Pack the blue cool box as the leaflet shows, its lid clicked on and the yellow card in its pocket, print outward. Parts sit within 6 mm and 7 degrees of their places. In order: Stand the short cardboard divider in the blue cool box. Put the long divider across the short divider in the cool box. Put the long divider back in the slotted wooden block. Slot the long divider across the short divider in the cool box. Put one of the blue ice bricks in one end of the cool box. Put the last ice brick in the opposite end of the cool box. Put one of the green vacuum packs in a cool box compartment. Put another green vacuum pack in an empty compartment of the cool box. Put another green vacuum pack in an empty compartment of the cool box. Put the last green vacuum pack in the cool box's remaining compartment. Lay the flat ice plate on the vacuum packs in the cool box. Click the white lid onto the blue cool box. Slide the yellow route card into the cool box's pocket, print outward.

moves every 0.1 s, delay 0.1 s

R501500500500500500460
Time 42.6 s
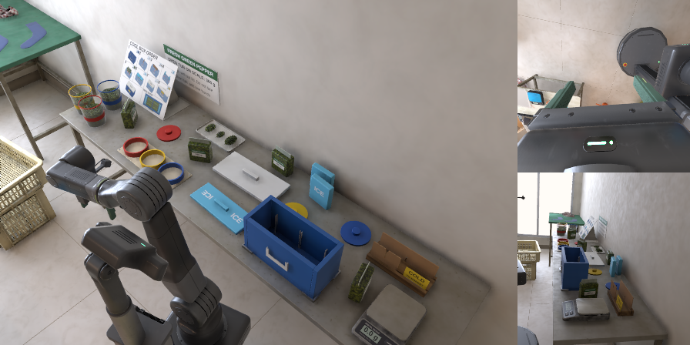C545 R364779488500600500590500456110e430691430

R508500500500499500460
R518502500500497500460
R534504500500495500500
R548507499500494500500
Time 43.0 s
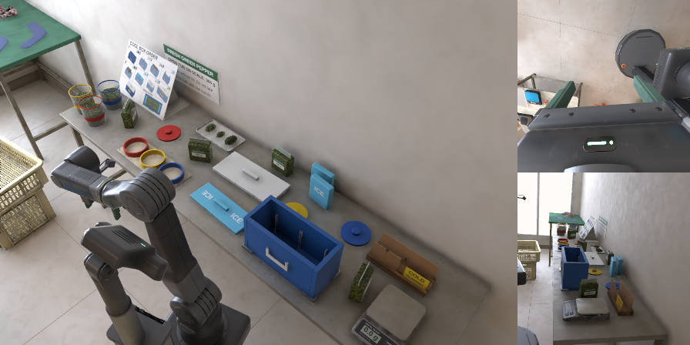C545 R369780488500600500591500459107e433691429

R558508499500492500460
R563509500500491500460
R564509500500491500475
R564509499500491499500
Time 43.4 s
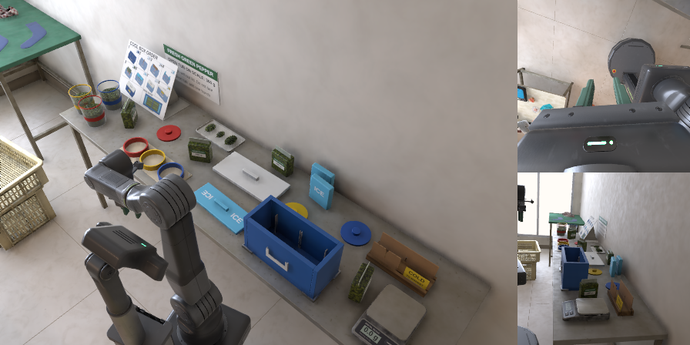C545 R395783488499600500596500471030e446689422

R564509500500491499500
R564509500500490499500
R564509500501490499500
R564510500501491499500
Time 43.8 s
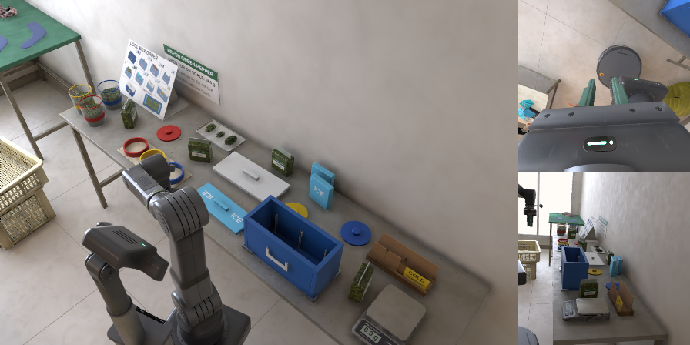C545 R423788488499600500599501485031e455689413

R565510500500491499500
R565509501500491499500
R564509500500491499500
R564509500500490499500
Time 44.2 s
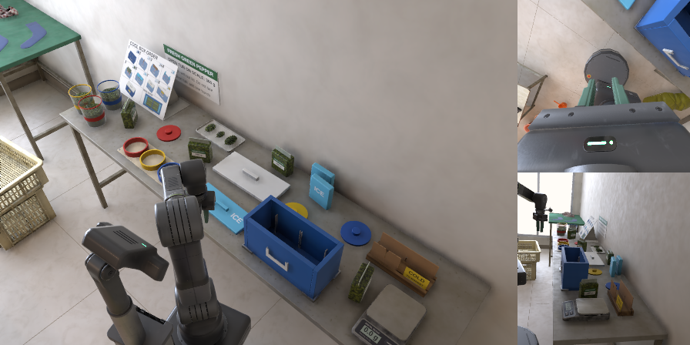C545 R451792489499600500600501499031e454689407

R565510501500490499500
R565510501500491499500
R565510501500491498500
R565509501500491498500
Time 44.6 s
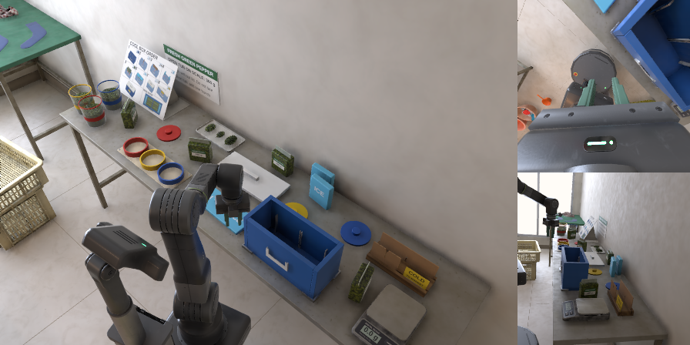C545 R479796489499600500599501513031e451689414

R565509501500491499500
R565510500500490499500
R565510500500490499500
R565509501500491499500
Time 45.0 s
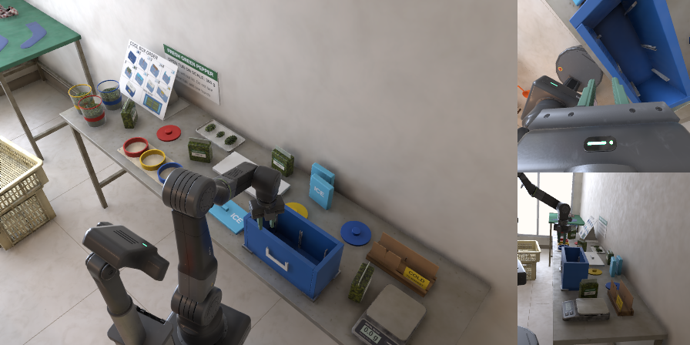C545 R507801489499600500596501528031e457690429

R565509501500491498500
R565510500500491498500
R565510500500491499500
R565510501500490499500
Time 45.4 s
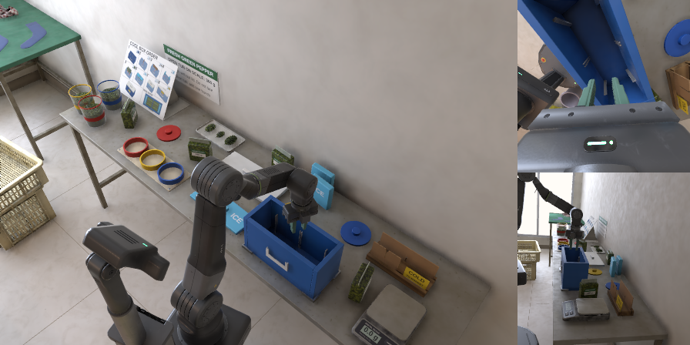C545 R536805489499600500591501541031e472694442

R565510501500490499500
R564509500499491499500
R564509500500491499500
R564510500500491499500
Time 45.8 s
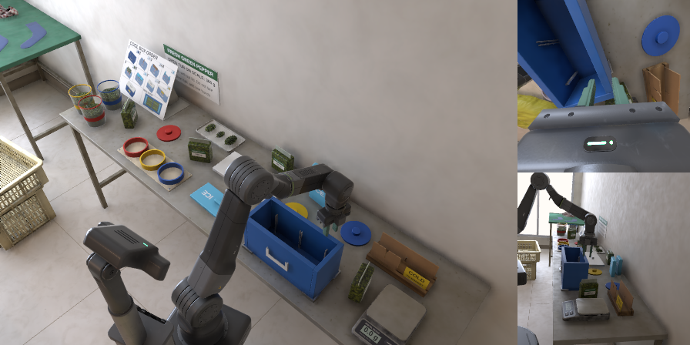C545 R564809490499600500584501554031e491702451

R564510500500491499500
R563509500500490499500
R562510500500490499500
R562512500500491499500
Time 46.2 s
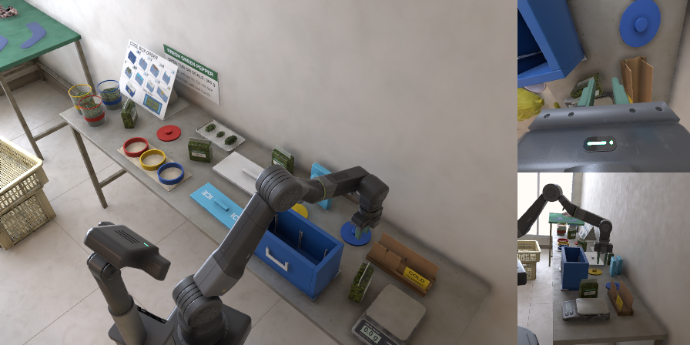C545 R593814490499600500575501566031e511716457

R554521500500493500500
R541534500500494500500
R525537500500496499500
R510530500
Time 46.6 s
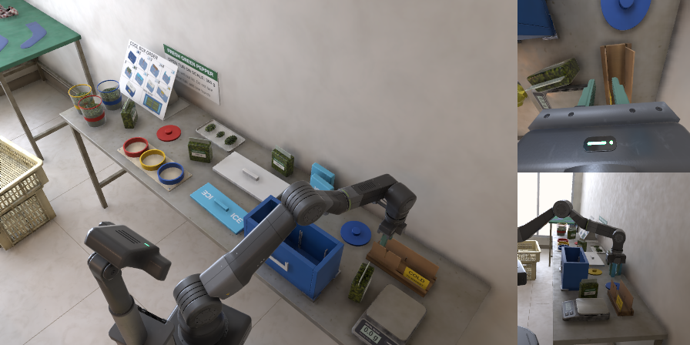C545 R614826490499600499568501573031e530737462

R501517500
R498507500
hold
hold
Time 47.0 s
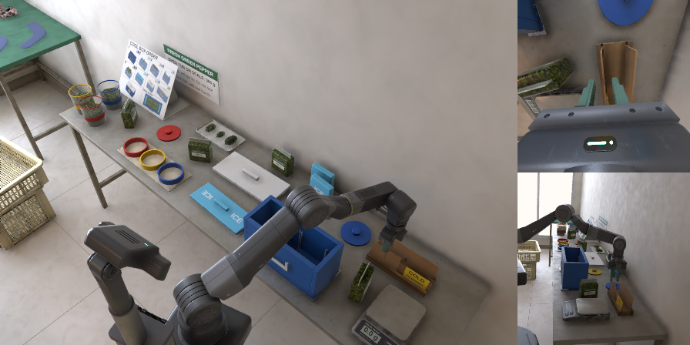C545 R616833490500600499568501574031e533742463

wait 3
R498498500
hold
R498498499
hold
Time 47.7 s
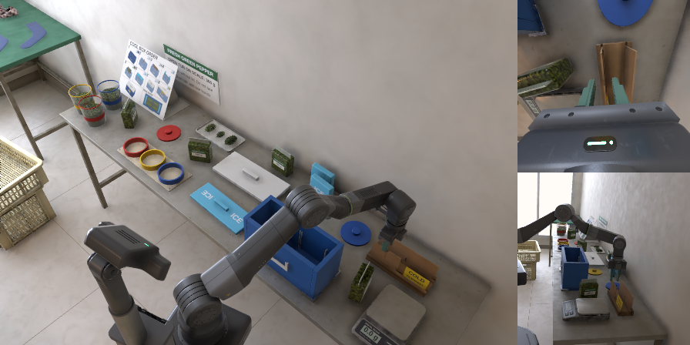C545 R615832490500600499568501574031e533742463

hold
R501505498
R503512496501499500500
R503516497
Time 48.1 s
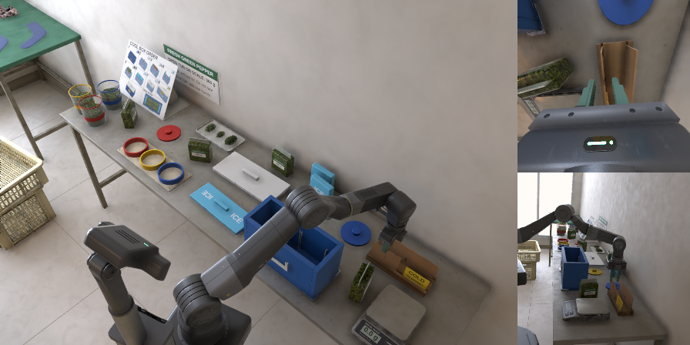C545 R616834490500600500568501574031e533743463

R501516498
R499516499
R498514499500500499470
R498508500
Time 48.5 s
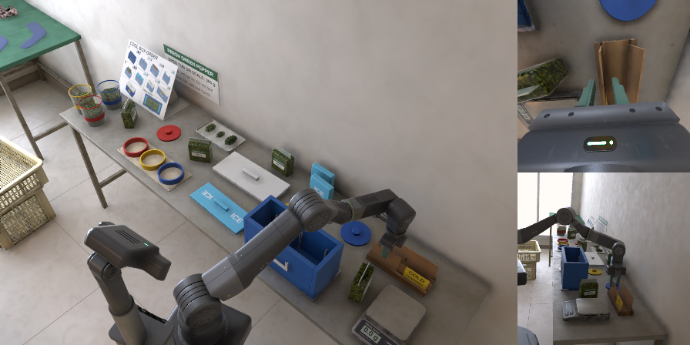C545 R617842489500600500567500574031e535746463

R499503500
hold
hold
hold
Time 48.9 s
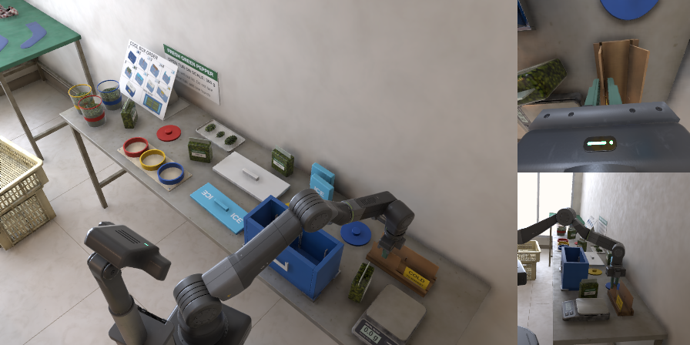C545 R617843489500600500567500574004e536747463

hold
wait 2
R498490500
R498478499
R499463499
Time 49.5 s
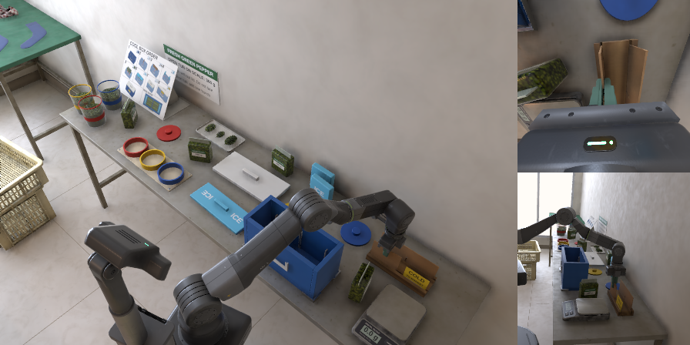C545 R617841489500600500567500574002e535746463

R499450500500501500500
R497443500
R493440499500502500500
R485442498500505500500
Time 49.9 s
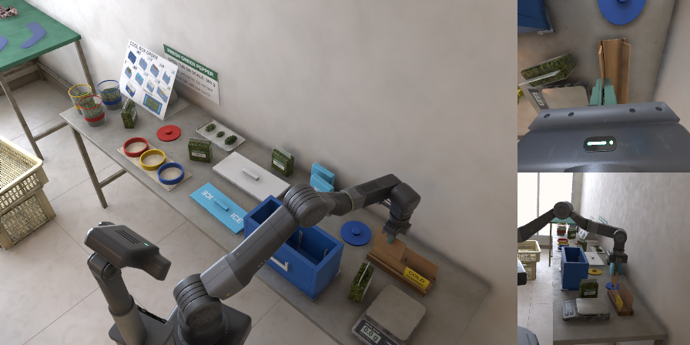C545 R616819489500600500568500573002e531738461

R475446496500509500500
R462455495500514501500
R451465494500518501500
R444478493500521500500
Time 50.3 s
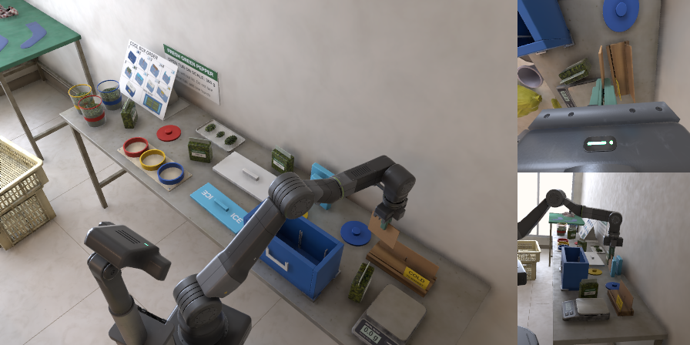C545 R603797487500600501580500561002e520723457

R441488492500522500500
R440495492500523501500
R439497492500523501500
R439498492500523500500
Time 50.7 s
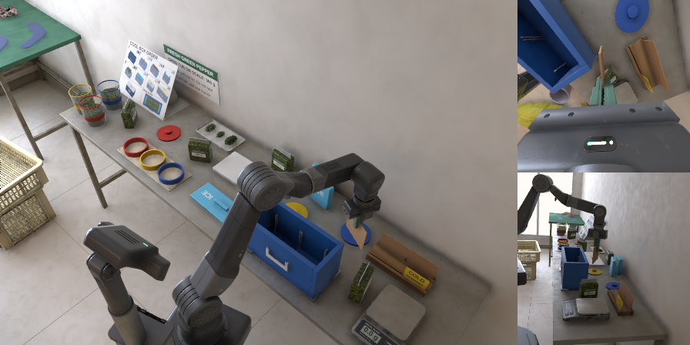C545 R578793484500600501595499530002e500706449

R439498492500523500500
R439498492500523501500
R439498492500523501500
R439498492500523501500
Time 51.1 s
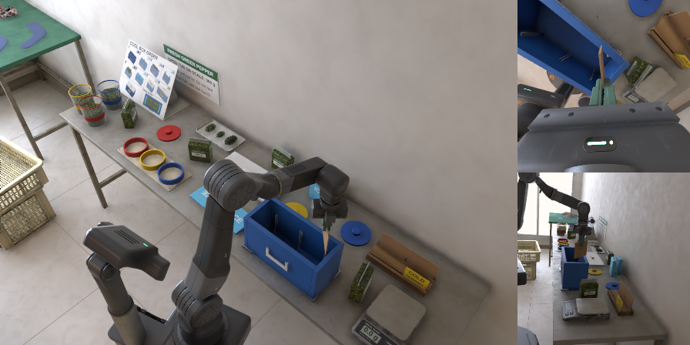C545 R551792480501600500600499495002e480695440

R440498492500523501500
R443498493500523501500
R447498494500521501500
R460499495500515500500
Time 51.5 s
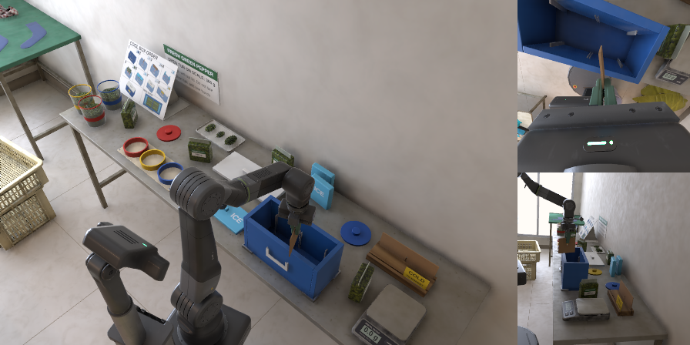C545 R525792476501600500592500461002e462690428

R474499497500510500500
R488499499500505501500
hold
hold
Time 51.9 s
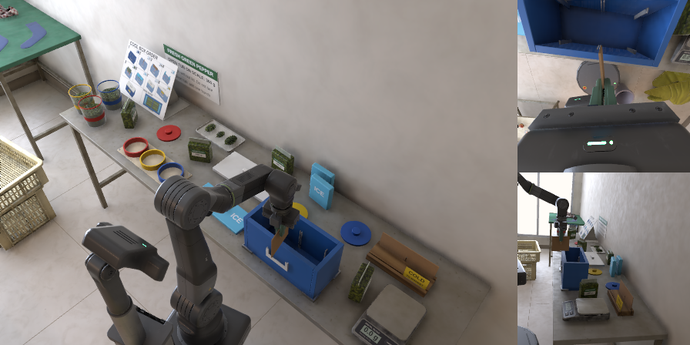C545 R515792475500600500586500449002e454689421

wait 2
R500500500
hold
R500500501
hold
R500500500
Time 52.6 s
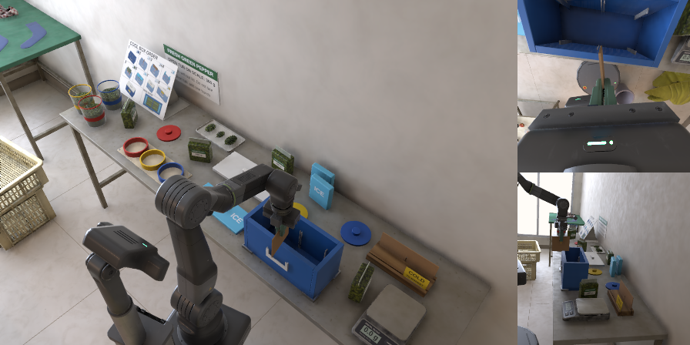C545 R516792475500600500586500449002e455689421

hold
B504500500
B516499500
B532498500
B544498500
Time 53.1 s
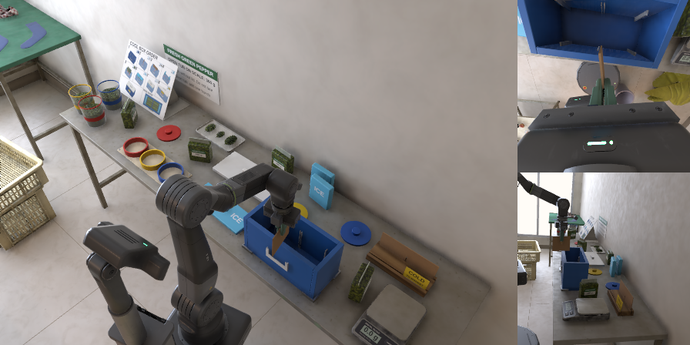C545 R517791477500600501586500449002e456689424

B546498500
B540499500
B527499500
hold
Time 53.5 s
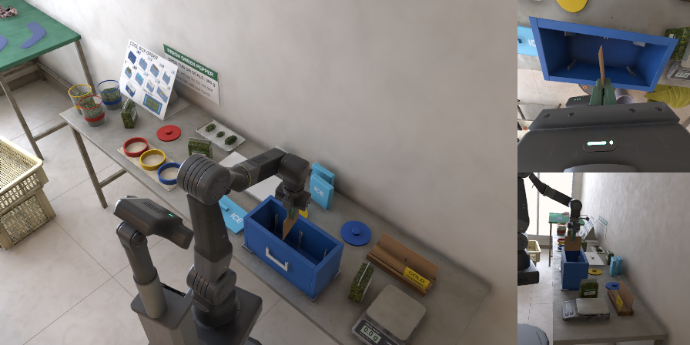C545 R527792495500600500586500449002e465689441

hold
hold
hold
hold
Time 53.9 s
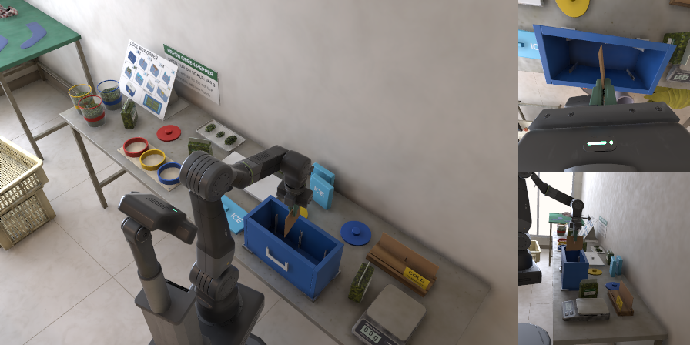C545 R527791496500600500586500449002e466689442

hold
hold
R499501500
R499507500
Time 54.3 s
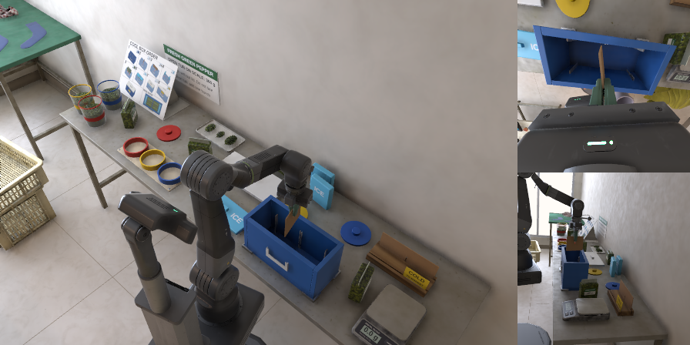C545 R527792496500600500586500449002e466689443

R498515501
R498521501500503500500
R498525501499506501500
R499528501500511501500
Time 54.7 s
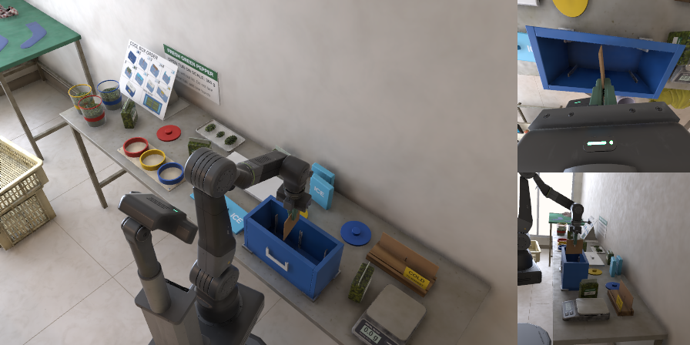C545 R527799497500600500585500447002e468689446

R499529500500514500500
R499525499500511499500
R499520500500506500500
R500514500
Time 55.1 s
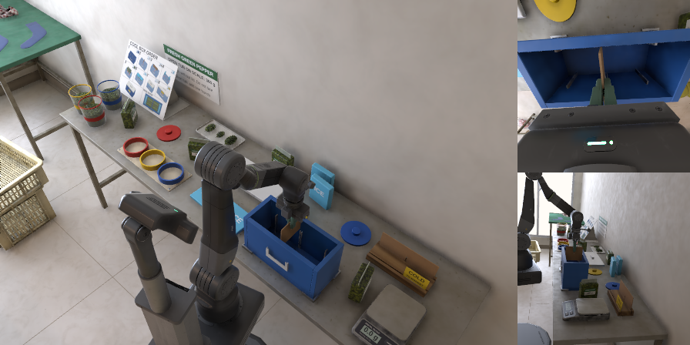C545 R527811497500600499575500433002e474690453

R500509499
hold
R499503499
hold
hold
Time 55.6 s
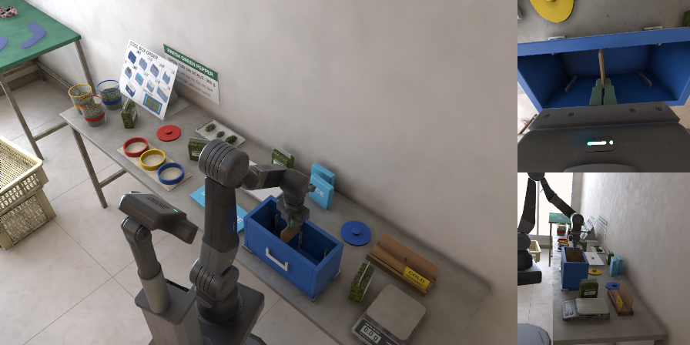C545 R527814497499600499574500433002e476691456

R499499499
R499497499
R498497500
R497499500
R498502500
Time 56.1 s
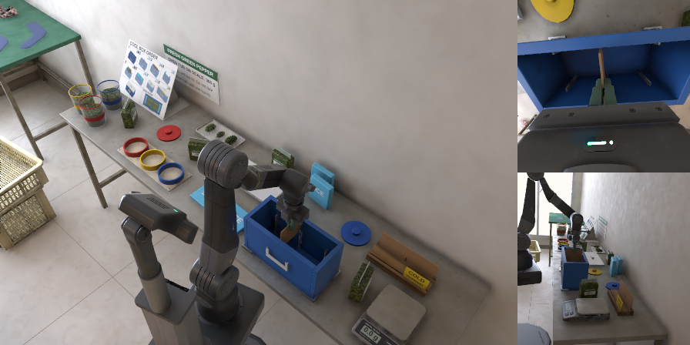C545 R526813497499600499574500433002e475691455

R499504499500500500500
R499503499
hold
hold
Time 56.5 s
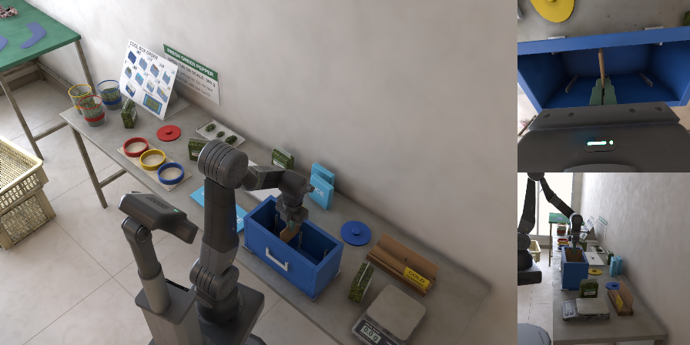C545 R526814497500600500574500433002e475691455

R499508499
R499517499
R499525500
R500530500
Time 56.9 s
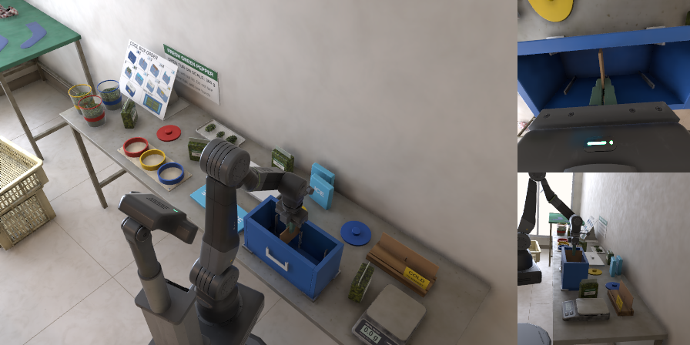C545 R526818497500600500574500433003e477691458

R500532500
R500532499
R500528499
R499523500
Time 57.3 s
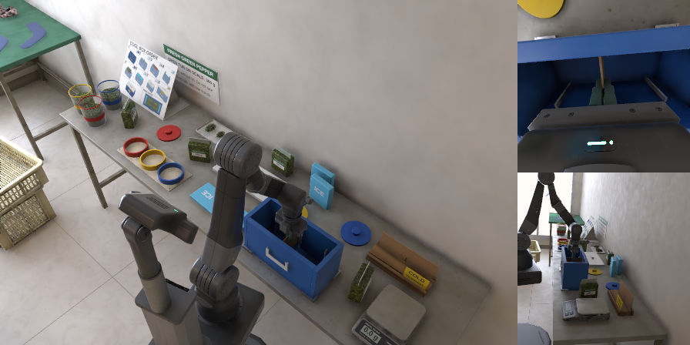C545 R526832497499600499574500433002e485696469

R499516500
R499511499500500500518
R500506499
hold
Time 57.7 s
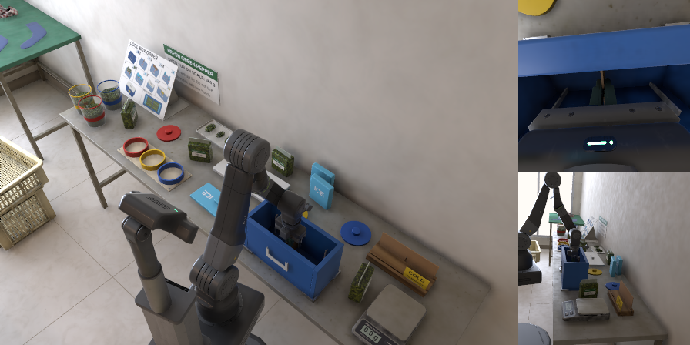C545 R526840497499600499574500433002e490699476

hold
hold
hold
hold
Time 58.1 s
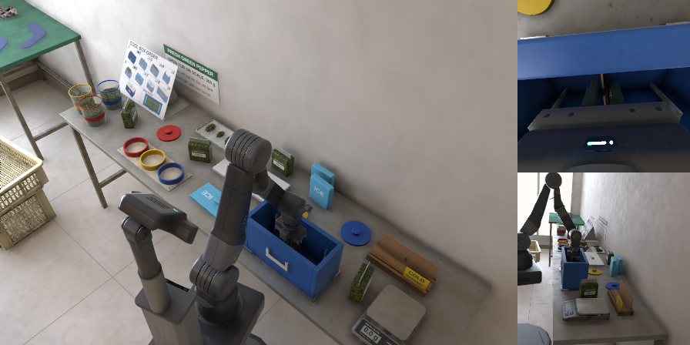C545 R526841497499600499574500433020e491699476

hold
hold
hold
R499499499
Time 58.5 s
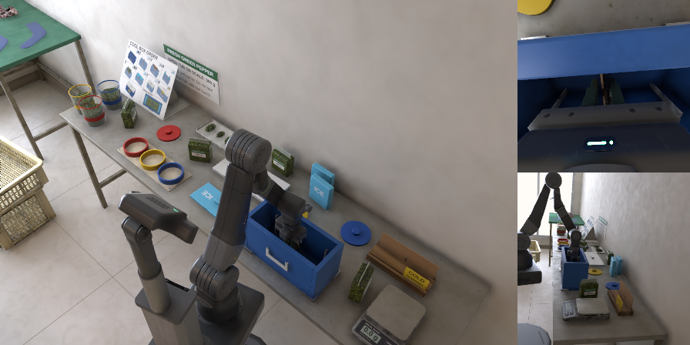C545 R526841497499600499574500433020e491699476

hold
R499500499
hold
hold
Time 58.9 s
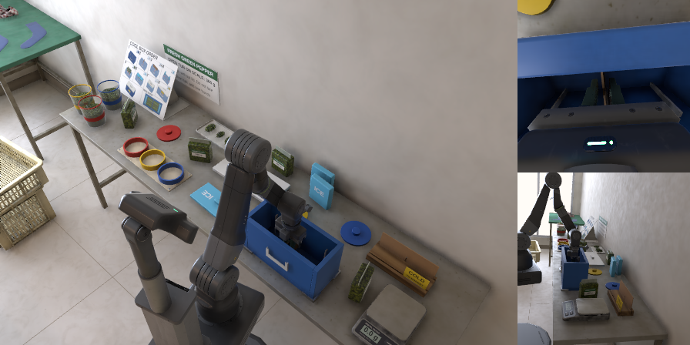C545 R526841497499600499574500433020e491699476

hold
R499489499
R500476499
R503461499500499500500
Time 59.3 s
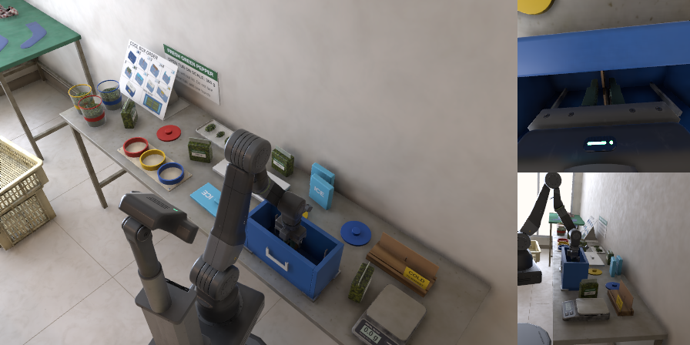C545 R526839497499600499574500433020e489698474

R509450499500496500510
R523449497500490500500
R538457495500485500500
R552473494500480500500
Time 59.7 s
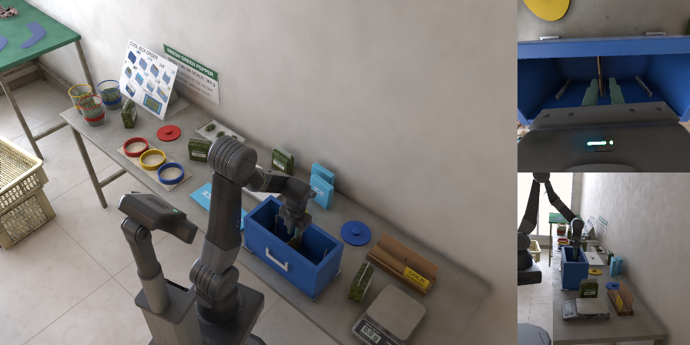C545 R531819496500600500579500439020e481692460

R561487493500477500500
R564496493499476500500
R564500493499475499500
R563501493500475499500
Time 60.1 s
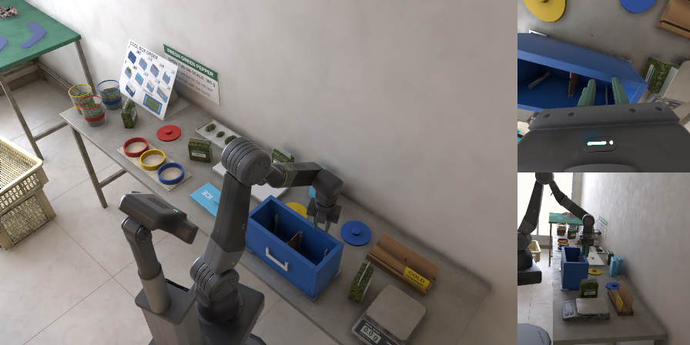C545 R557811494499600500595501468030e492695462

R563501493500475499500
R563501493500475499500
R563501493500475499500
R563501493500475499500
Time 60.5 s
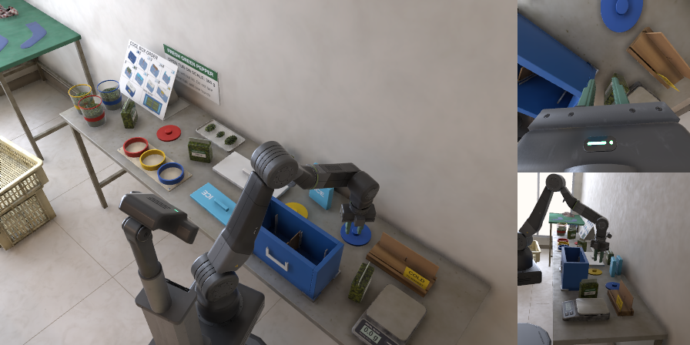C545 R585812491499600500600501506030e511704466

R563501493500475499500
R562500493500475500500
R562501493500476500500
R561507493501476499500
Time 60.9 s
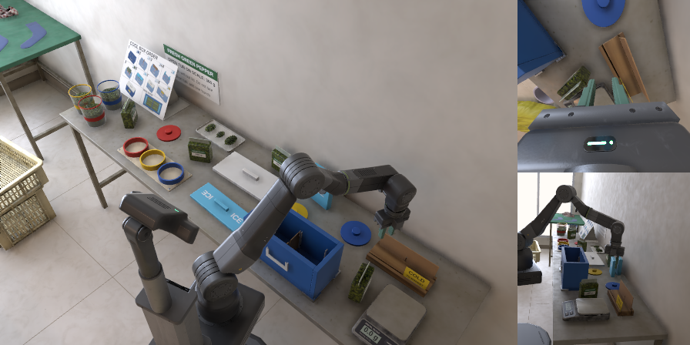C545 R614812489499600499590501543030e530718469

R557515493501477499500
R544530495500482499500
R528542497500488499500
R513537499
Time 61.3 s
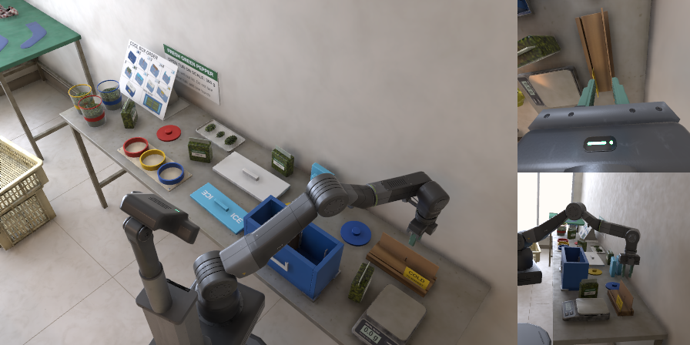C545 R638820486499600500571501570030e549740470

R504526500
R499512500500500499500
R498504500
hold
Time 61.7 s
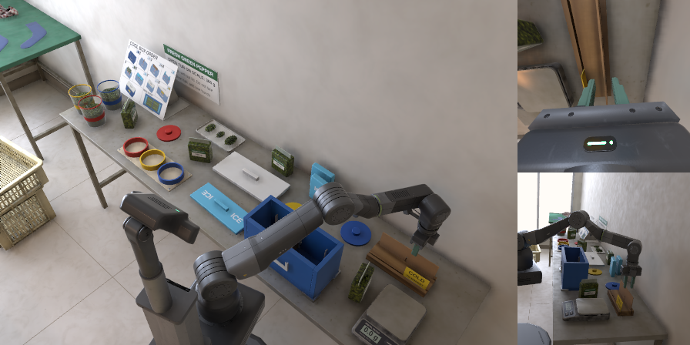C545 R642832486499600500568501573030e554749471

hold
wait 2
R499498500
R498497500
hold
